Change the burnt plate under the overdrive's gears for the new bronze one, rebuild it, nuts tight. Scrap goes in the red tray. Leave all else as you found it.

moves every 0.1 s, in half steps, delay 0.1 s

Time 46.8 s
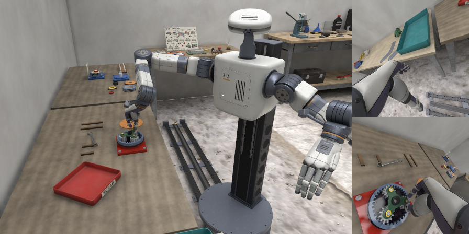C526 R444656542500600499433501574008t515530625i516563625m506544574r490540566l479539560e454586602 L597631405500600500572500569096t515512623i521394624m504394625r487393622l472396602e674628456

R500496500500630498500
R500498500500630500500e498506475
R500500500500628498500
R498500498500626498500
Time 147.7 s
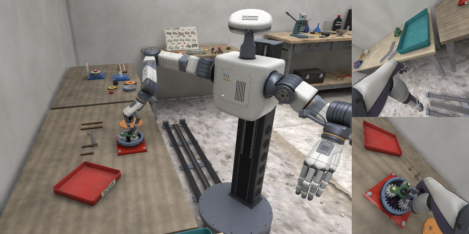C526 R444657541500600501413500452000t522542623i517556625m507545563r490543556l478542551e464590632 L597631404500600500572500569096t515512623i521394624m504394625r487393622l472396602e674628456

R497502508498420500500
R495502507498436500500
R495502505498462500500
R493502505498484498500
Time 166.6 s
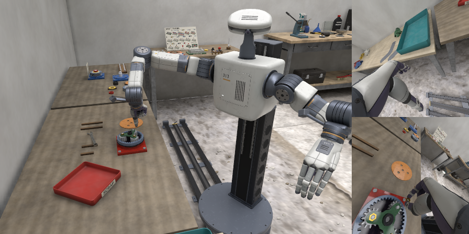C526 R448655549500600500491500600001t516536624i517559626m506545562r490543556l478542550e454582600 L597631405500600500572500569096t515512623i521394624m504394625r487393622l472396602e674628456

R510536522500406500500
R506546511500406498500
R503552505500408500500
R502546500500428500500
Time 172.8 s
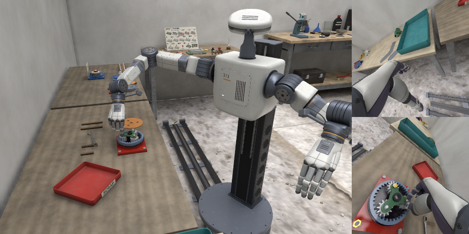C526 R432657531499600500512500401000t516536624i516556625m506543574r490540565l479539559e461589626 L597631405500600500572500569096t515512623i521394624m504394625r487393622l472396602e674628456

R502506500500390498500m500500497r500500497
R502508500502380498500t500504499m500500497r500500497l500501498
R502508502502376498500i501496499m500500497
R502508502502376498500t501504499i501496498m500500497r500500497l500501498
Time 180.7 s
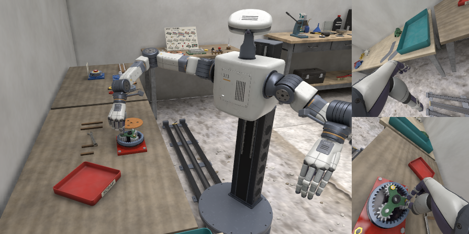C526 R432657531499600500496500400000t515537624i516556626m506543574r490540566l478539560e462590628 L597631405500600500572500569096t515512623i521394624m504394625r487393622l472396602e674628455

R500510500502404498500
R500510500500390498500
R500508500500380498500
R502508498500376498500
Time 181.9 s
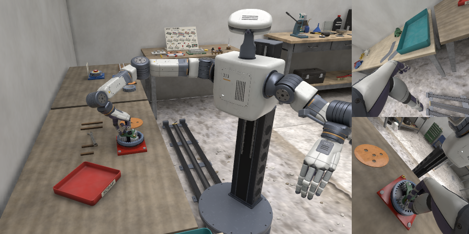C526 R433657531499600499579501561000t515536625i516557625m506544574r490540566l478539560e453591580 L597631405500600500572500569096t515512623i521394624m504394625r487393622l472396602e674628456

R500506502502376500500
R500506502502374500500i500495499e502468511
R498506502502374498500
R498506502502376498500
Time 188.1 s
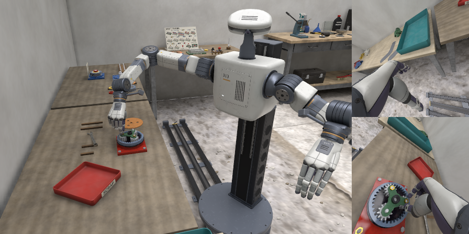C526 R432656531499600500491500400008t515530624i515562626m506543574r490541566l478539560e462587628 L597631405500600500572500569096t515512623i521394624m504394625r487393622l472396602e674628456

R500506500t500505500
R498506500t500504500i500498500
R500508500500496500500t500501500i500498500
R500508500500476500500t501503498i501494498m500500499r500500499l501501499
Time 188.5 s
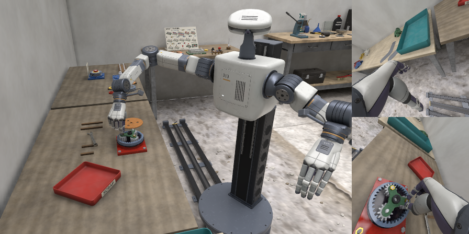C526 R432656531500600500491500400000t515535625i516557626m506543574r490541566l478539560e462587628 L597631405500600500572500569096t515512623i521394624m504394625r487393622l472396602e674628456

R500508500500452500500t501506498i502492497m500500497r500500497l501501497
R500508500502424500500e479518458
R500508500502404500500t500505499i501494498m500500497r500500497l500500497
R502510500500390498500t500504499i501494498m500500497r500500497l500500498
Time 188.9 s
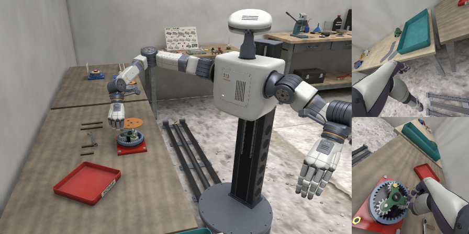C526 R432657530499600500519500402000t516539623i517552624m506544572r490541564l479540557e460589624 L597631405500600500572500569096t515512623i521394624m504394625r487393622l472396602e674628456

R502508502500382498500t500504499i501493498m500500497l500500498
R502508502500378498500m500500497r500500497l501501498
R502510502502376498500
R502510502502374498500t499503499i500495498m500500497r500500497l500501498
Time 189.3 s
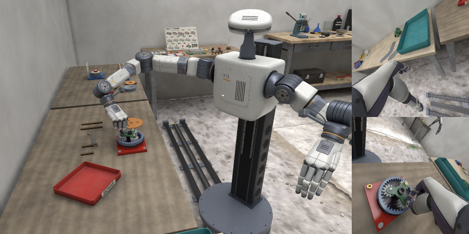C526 R432656530499600500582500443000t516540623i517551624m506544568r490540561l479540555e454591606 L597631405500600500572500569096t515512623i521394624m504394625r487393622l472396602e674628455

R499510504502374500500t499502499i500497499m500500497l500500498e493498389
R497510504502376500500t499501499i500498499r499501498l500501498e500490405
R498508502502376500500m500501499
R498508502502376498500r499502500
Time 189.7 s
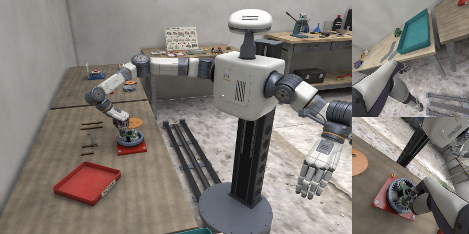C526 R433656531499600499597501524000t516539623i517551624m506544565r490541558l479541552e452591586 L597631405500600500572500569096t515512623i521394624m504394625r487393622l472396602e674628455

R498508502502376498500t500504499i501495498e505480456
R496508501502374500500t500505499i501494498m500500499r500501499e506468477
R496508501502376500500
R496508501502376500500l500500499
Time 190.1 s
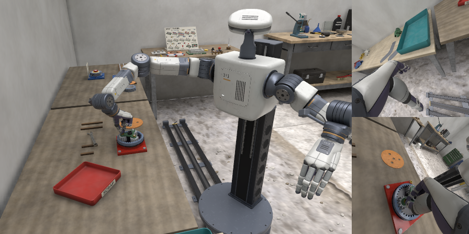C526 R433656531500600500547500588000t515540623i517551624m506545564r490542557l479541552e453586578 L597631405500600500572500569096t515512623i521394624m504394625r487393622l472396602e674628456

R496508499500374500500t501503499i501495498m500500499r500501499
R496508499500376500500
R496508499500376500500t501502499i501496498e501476555
R496508497500376498500e502478569
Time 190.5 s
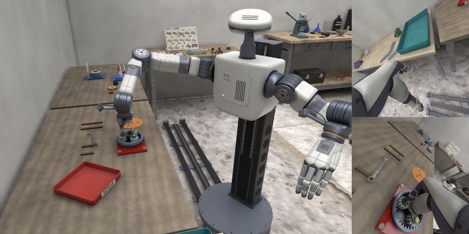C526 R432656531500600500466500594000t515540623i517551624m506545563r490543556l478542551e453581583 L597631405500600500572500569096t515512623i521394624m504394625r487393622l472396602e674628456

R498508498500374498500l500500501e505488588
R498508498500376498500t501504499i501494498e506516607
R500508498500374500500e512534618
R500510498500374500500e521544627
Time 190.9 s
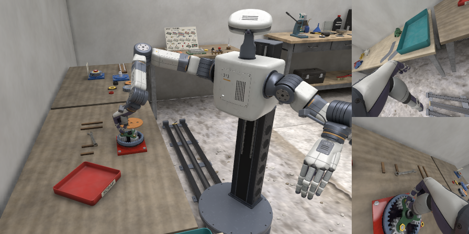C526 R432656531500600500407500538000t515540623i517551624m506545563r490543556l478542551e454579599 L597631405500600500572500569096t515512623i521394624m504394625r487393622l472396602e674628456

R502508498500374500500l500500499
R502508498500384498500
R502510500500394498500
R502510500498404500500
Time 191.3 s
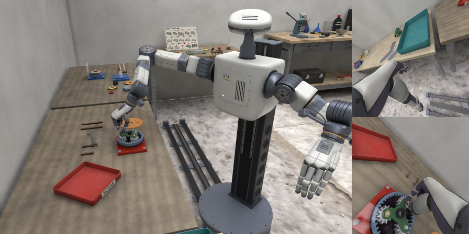C526 R432656531500600501410500457000t515539623i517551624m506545563r490543556l478542551e459586622 L597631405500600500572500569096t515512623i521394624m504394625r487393622l472396602e674628456

R504508503498416500500
R502508502498436500500i501495498
R502508502500462500500
hold
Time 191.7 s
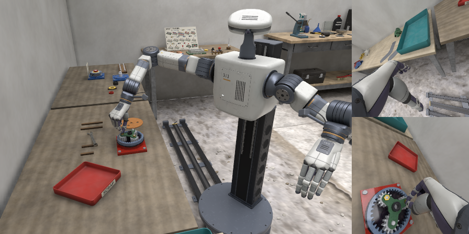C526 R432656531500600500447500415000t515539623i517551624m506545563r490543556l478542551e463588630 L597631405500600500572500569096t515512623i521394624m504394625r487393622l472396602e674628456

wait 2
R502504502t500502499i500497499m500500501r500499501l501500501
R502502502500502498500t500498500i500503500m500501504r500498503l501499503
R502500502500522498500t500493501i499510501m500499508r500499505l501498507
R502498502502548498500t500492501i499511501m500499509r500498508l500498505
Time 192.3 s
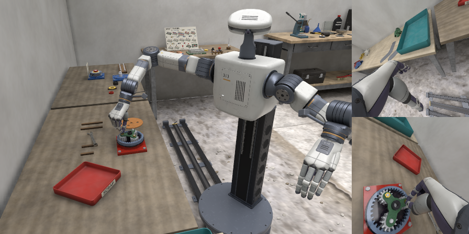C526 R432656531500600500452500412000t515539623i517552624m506545564r490542557l478541552e463589630 L597631404500600500572500569096t515512623i521394624m504394625r487393622l472396602e674628456

R502496500502574500500i498511502e489516484
R500496498500592502500t500497501i499505501m500499503r500499504l500500502
R500498500500606502500m500500502r500500502l501500502
R498498498500614500500i500499500m500500501
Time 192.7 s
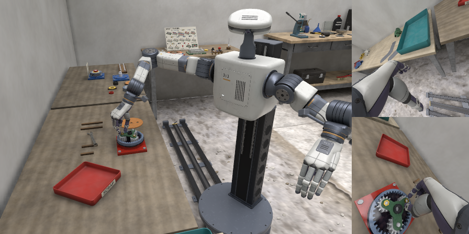C526 R432656531500600501419501441007t515531624i515563626m506544573r490540565l478539557e461591627 L597631405500600500572500569096t515512623i521394624m504394625r487393622l472396602e674628456

R500498498500622500500l501500502
R500500498500626500500e468486381
R500500498502626500500
R500500500502624500500e483494384
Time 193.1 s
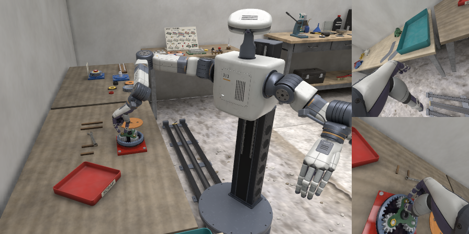C526 R432656531500600499401500517007t515531625i515562626m506544574r490540566l479539560e455589609 L597631405500600500572500569096t515512623i521394624m504394625r487393622l472396602e674628456

R502502500502622498500e494472393
R502500500502624498500e502456395
R500496498502624500500e507462412
R500496498502624500500e508478428
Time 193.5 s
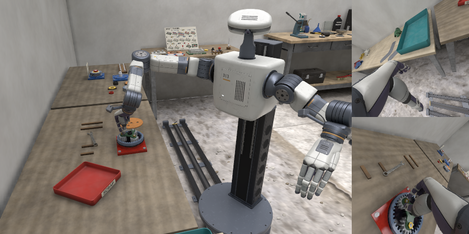C526 R432656531500600500447500585007t515531625i516562626m506544574r490540566l479539560e453585588 L597631405500600500572500569096t515512623i521394624m504394625r487393622l472396602e674628456

R498498500500624500500e505496446
R498498500500622500500
R500500500500624500500
R500500500498622500500
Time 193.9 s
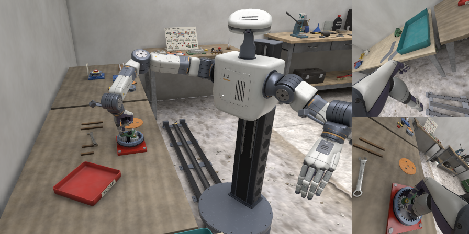C526 R432655531500600500529500596007t515531625i516562626m506544574r490540566l479539560e454583577 L597631404500600500572500569096t515512623i521394624m504394625r487393622l472396602e674628456

R500500502498622500500
R498500502500622500500
R500500502500622500500e495506564
R500500500500624500500
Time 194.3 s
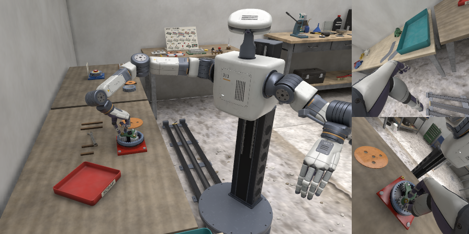C526 R432655531500600500590500543007t515531625i516562626m506544574r490540566l479539560e453588581 L597631404500600500572500569096t515512623i521394624m504394625r487393622l472396602e674628456

R500498502500624502500
R500498502498622502500
R500498502498622502500
R502500500498622502500
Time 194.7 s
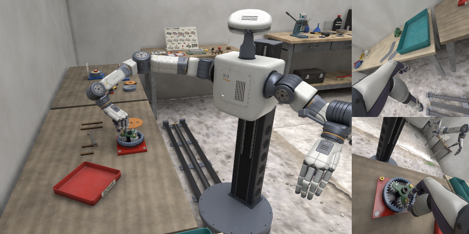C526 R432655531500600501592501461007t515531625i516562626m506544574r490540566l479539560e453588600 L597631404500600500572500569096t515512623i521394624m504394625r487393622l472396602e674628456

R500500500498620502500
R502502500498612502500
R502502500498598502500
R504502499498584502500
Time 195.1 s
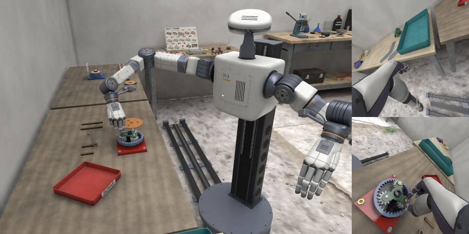C526 R432655531500600501536501407007t515531625i516562626m506544574r490540566l479539560e458588621 L597631405500600500572500569096t515512623i521394624m504394625r487393622l472396602e674628456

R502502498498562502500
R502502498498534500500
hold
hold
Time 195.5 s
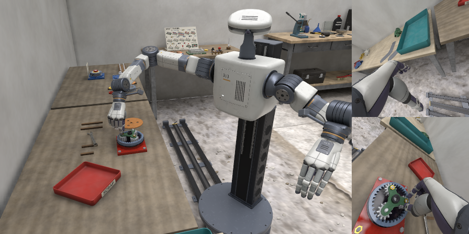C526 R432656531500600500492500400007t515531625i516562626m506544574r490540566l479539560e462588628 L597631405500600500572500569096t515512623i521394624m504394625r487393622l472396602e674628456

hold
Rt500505500i501495500
hold
Rt499505500i500495500
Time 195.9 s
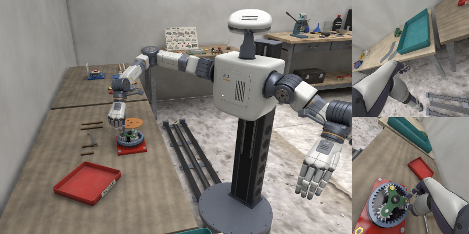C526 R432656531500600500491500400004t515533625i516560626m506544574r490540566l479539560e462588628 L597631405500600500572500569096t515512623i521394624m504394625r487393622l472396602e674628455

Rt500503499i500496499
Rt500501500i500498500
Rt500503499i500497499l500500499
Rt500507498i501493498m500500497r500500498l500500498
R500502500t500501500i500501500m499500500r499500500l500499500
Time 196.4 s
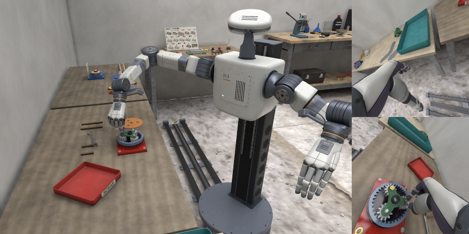C526 R432656531500600500491500400000t515537624i516555625m506544574r490540566l479539560e462588628 L597631405500600500572500569096t515512623i521394624m504394625r487393622l472396602e674628455

R500504500m500500501r500500501l500500501
R500508500t500498501r500500501
R500510500502494500500
R500510500502474500500t500498501
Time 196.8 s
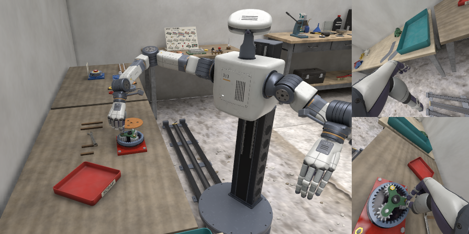C526 R432656531500600500491500400000t515539624i516555625m506544574r490540566l479539560e462588628 L597631405500600500572500569096t515512623i521394624m504394625r487393622l472396602e674628455

R500512500502448500500
R498512500500420498500
R498512500500402498500t499497501i499501501
R500512500500386498500
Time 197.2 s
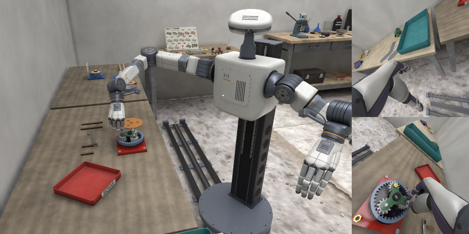C526 R432656531499600501522501402000t516540624i516556625m506544574r490540566l479539560e460589623 L598631405500600500572500569096t515512623i521394624m504394625r487393622l472396602e674628456

R500510500500378498500t498496501
R500510500500376498500t497495501
R500510500500376498500
R500510500500376498500t496494501i500499499e488498382
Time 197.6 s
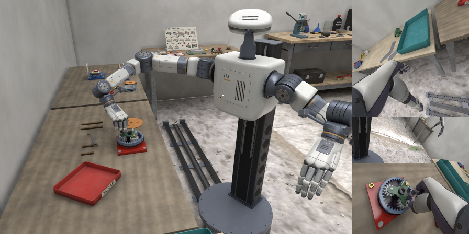C526 R432656531499600500585501447000t517540624i516557626m506544574r490540566l479539560e454591605 L597631405500600500572500569096t515512623i521394624m504394625r487393622l472396602e674628456

R500510500502376498500t496494501i500498499e495498389
R498510500502374500500t496493501e500498405
R498510500502374500500e505494426
R498510500502374498500t496493502e506486440
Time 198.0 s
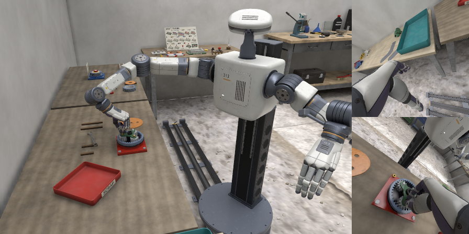C526 R433656531499600499596501527000t516540623i516556626m506544575r490540566l479539560e452590585 L597631405500600500572500569096t515512623i521394624m504394625r487393622l472396602e674628456

R498508500502376498500t498497501i501496499
R498508500502376498500t499503499i501492497m500500497r500500498l500500498
R500510500502376500500t500504499r500500497l501500497
R500508500502376500500m500500497r500500497
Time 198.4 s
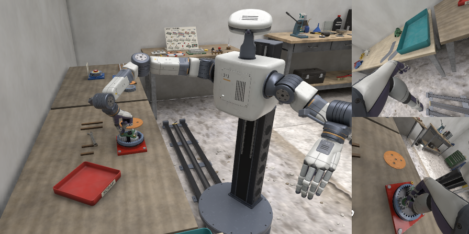C526 R432656531500600499544501590000t516540623i516554625m506544574r490540566l478539559e453586578 L597631405500600500572500569096t515512623i521394624m504394625r487393622l472396602e674628455

R500508500502376498500t500504499i501494498m500500497r500500497l501501497e501472531
R498508500502374498500m500500497r500500497e500472545
R498510500502374498500m500500497r500500497l500500498e499482563
R498510502500374498500t499503499i501495499m500500497r500500497l500500498e501494579
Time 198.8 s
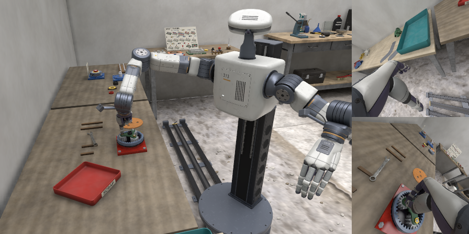C526 R432656531500600500462500593000t516541623i517553624m506544570r490540562l479540556e453581583 L597631405500600500572500569096t515512623i521394624m504394625r487393622l472396602e674628456

R498510502500374498500m500500497l500500498
R500510500500374500500t499502499i500497499m500500497r500501498l500501498
R500510500500376500500t499501500i500499500e516526620
R500510500500376498500t499500500i500501500m500501500r500502500l500501500
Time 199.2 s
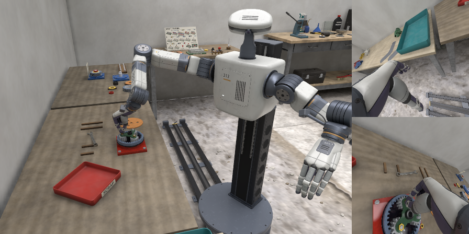C526 R432656531500600500406500533000t516540623i517551625m506544566r490540559l479540553e454580601 L597631405500600500572500569096t515512623i521394624m504394625r487393622l472396602e674628456

R500510500500378498500t499499500m500500502r500501501l500500502
R502510500500384500500i500502500m500500503r500500502
R502510502500396500500t499500500i500501500m500499503r500499503l501499502
R500510502500408500500t500503499i501498499r500500502
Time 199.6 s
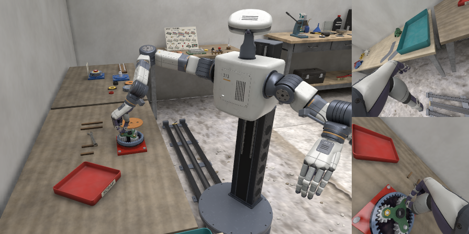C526 R432656531500600501411500454000t516540623i517552624m507544567r490541560l478541554e460586622 L597631405500600500572500569096t515512623i521394624m504394625r487393622l472396602e674628456

R500510502500420500500t500506498i501494498m500500499r500501499l500500499
R500508502498440500500t500507498m500500497r500500497l500500498
R500508502498466500500i501493498r499500497
Rm500500497r499501497l500501498
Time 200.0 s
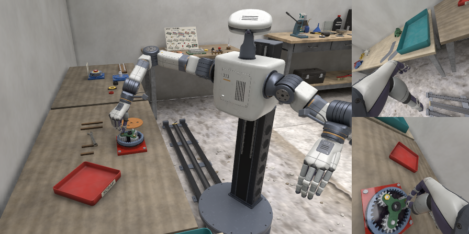C526 R432656531499600500448500415000t516540623i517552624m507544567r490542560l478540554e463588630 L597631405500600500572500569096t515512623i521394624m504394625r487393622l472396602e674628455

Rt500506498i501494498
Rt500505499i501496499m500501498l500501498
Rt500504499l500500499
R500506502t500502499i500499499m500500501r500500501l500500501
R500504502502502498500t499496500i499505500m500498504r501498503
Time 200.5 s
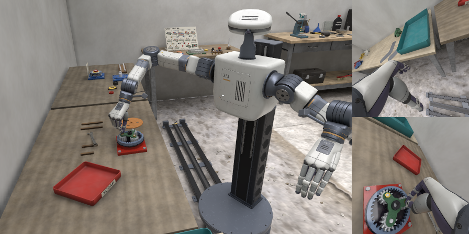C526 R432656531499600499453499412000t516540624i517552625m507545564r490542557l478541551e463588630 L597631405500600500572500569096t515512623i521394624m504394625r487393622l472396602e674628455

R500502502502518498500t499492501i498510501m500500506r500499505l501499505
R500500502500542498500t499491501i498511501m500500504r500499504l501499504
R502498500500570500500t499493501i498510501m500500502e491512484
R502496500500588500500i500504500m500500502r500500502l500500502e483520471
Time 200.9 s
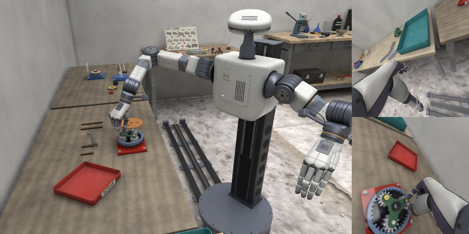C526 R432656531501600500437500422005t515532624i515561625m507544570r490541562l478540556e463588630 L597631405500600500572500569096t515512623i521394624m504394625r487393622l472396602e674628455

R500496500500602502500t500499500i500501500r500500502
R500498498500614502500i500499500m500500502r500500502l500500502
R500498498500620502500m500500502r500500502e463486396
R500498498502624500500m499500502r500500502e466482379
